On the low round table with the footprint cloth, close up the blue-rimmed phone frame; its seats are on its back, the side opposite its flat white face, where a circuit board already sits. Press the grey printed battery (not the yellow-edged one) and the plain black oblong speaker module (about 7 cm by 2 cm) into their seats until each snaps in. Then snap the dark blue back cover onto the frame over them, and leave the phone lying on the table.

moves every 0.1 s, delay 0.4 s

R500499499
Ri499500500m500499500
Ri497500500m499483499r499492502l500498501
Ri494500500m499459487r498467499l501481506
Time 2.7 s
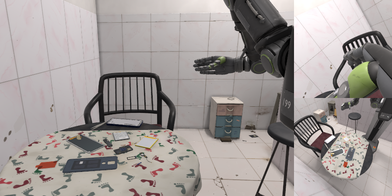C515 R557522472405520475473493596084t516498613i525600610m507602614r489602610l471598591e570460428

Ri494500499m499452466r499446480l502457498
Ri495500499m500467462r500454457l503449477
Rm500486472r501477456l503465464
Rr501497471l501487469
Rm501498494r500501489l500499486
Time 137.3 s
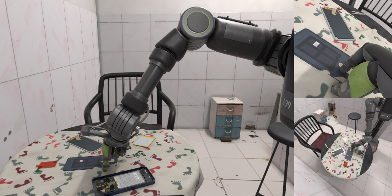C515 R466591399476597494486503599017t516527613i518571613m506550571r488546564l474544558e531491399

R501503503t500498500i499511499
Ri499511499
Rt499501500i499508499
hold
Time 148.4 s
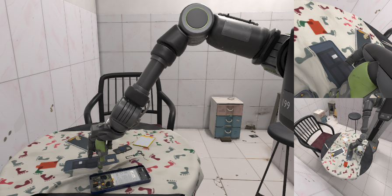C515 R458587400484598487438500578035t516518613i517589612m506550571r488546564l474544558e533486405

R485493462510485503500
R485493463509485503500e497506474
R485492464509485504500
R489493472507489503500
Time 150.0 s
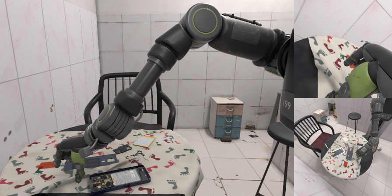C515 R444583376477597502414478546043t516510613i517589612m506550571r488546564l474544558e530493389

R502503495
R503502492
R504502491
R504502490t501498500
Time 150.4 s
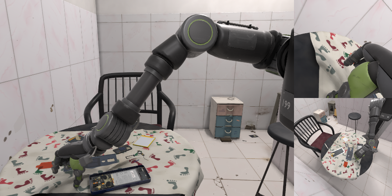C515 R443588378476597502413478543043t516510613i517589612m506550571r488546564l474544558e529497389

R504501490t501497500
R504501489t501496500
R504501490t501495500
R503501493t501495500
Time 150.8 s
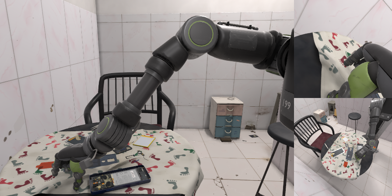C515 R443588375476597502413477543041t516513613i517589612m506550571r488546564l474544558e529497388

Rt501495500
Rt501495500
hold
hold
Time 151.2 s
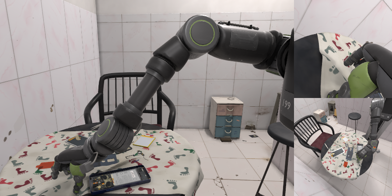C515 R444588372476597502413478543042t516512613i517589612m506550571r488546564l474544558e529496386

R502491498500501500500t502495500
R503481498500502499500t502489500i500505499
R506475500500507497500t501486499i500510497
R511480502500513494500t499491500i500510498
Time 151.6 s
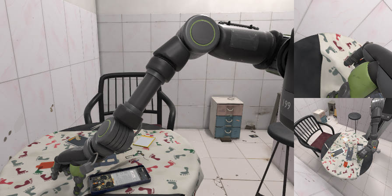C515 R444588372476597502413478543043t516511613i517589612m506550571r488546564l474544558e529496386

R516485504500519491500t499496500i500507498
R519489505499523489500
R521491505499525488500
R522492505499525487500
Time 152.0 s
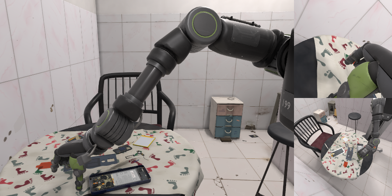C515 R447581372480598504416481551060t517498613i517597610m506550571r488546564l474544558e531491387

R522492505499525487500
R521492506499525487500
R521492506499525487500
R520493505499523488500
